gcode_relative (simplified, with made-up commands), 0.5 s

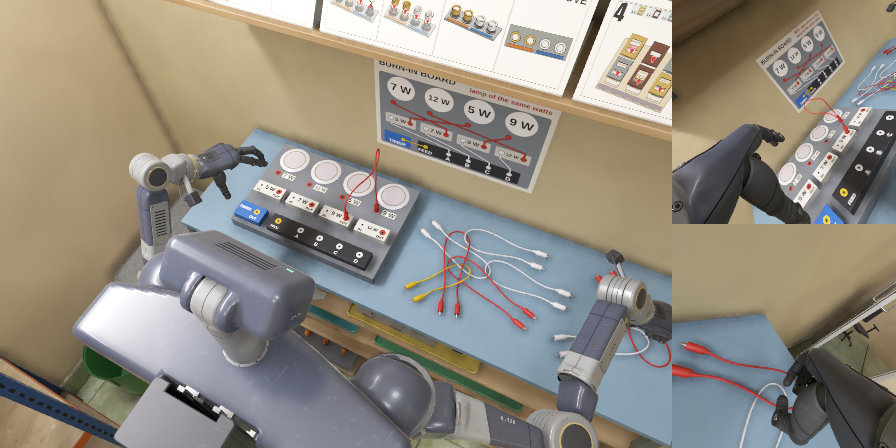R 550 -590 52, 0 0 -100, 47 -88 0, 5, tips 17 32 106, 18 62 108, 6 43 74, -10 40 66, -22 39 60. L 423 339 243, 31 -15 -94, -85 39 -34, 96, tips 15 12 123, 23 -105 124, 7 -106 125, -10 -41 66, -22 -39 59. Base. Camera -107 -304 1202, 44 33 -83, 48 -87 -9

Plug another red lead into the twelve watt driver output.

T1 G91 G1 X-0.1 Y3.2 Z-51.1 A0.0 B0.0 C0.0 S5.5
